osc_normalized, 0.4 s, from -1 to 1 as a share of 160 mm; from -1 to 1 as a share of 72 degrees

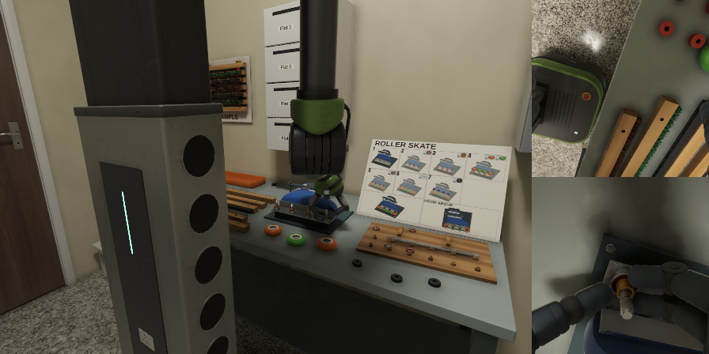R 412 -110 46, 5 4 -100, -40 92 2, 12, tips 0 -14 129, 12 14 131, -12 15 131. L 219 502 165, 0 0 -100, 97 24 0, 126, tips 0 75 145, 12 -74 147, -12 -74 147. Base. Camera -413 -450 426, 79 55 -26, 57 -82 -3

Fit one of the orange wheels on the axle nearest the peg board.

[0.008, -0.196, 0.476, 0.000, 0.000, -0.050, 0.79, 0.000, -0.006, 0.006, 0.000, 0.000, 0.000, 0.000, 0.000, 0.000, 0.000, 0.000, 0.000, 0.000, 0.000, 0.000, -1.00, 0.000, 0.000, 0.000, 0.000, 0.000, 0.000, 0.000, 0.000, 0.000, 0.000, 0.000, 0.000]
